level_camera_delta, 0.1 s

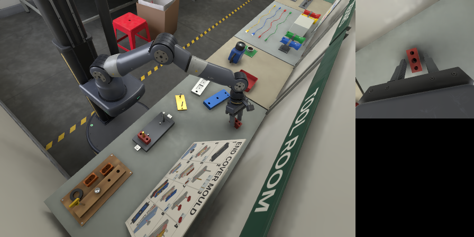R 363 693 429, 26 91 -31, -77 0 -64, 48. Base. Camera 721, 8 85 52, 100 -9 0

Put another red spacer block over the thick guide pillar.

R500500500500501500460 B500500500
